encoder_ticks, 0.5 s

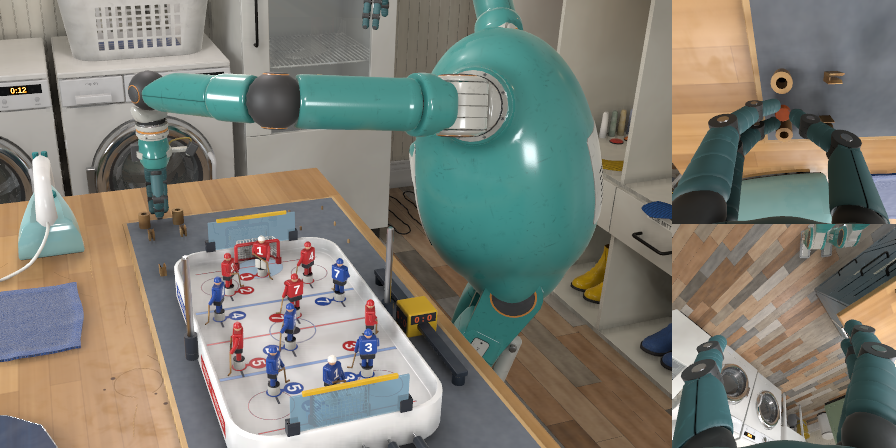R joints -21 124 70 108 -50 106 137, 310 -310 313, 1 0 -100, 0 100 0, 126, tips 0 -75 146, 12 74 147, -12 74 147. L joints 97 59 -86 65 -78 82 145, 592 310 46, 0 0 -100, -49 87 0, 9, tips 0 14 145, 12 -12 146, -12 -11 147. Torso joints 469. Base. Camera -131 1643 718, 24 -87 -43, -96 -27 1
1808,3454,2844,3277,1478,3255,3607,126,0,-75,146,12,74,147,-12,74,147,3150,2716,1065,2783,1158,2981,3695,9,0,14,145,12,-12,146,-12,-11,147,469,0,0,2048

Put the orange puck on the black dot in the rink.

1808,3455,2844,3278,1479,3255,3608,126,0,-75,146,12,74,147,-12,74,147,3242,2796,1098,2821,1187,3105,3628,0,0,10,144,12,-9,145,-12,-8,146,469,0,0,2048
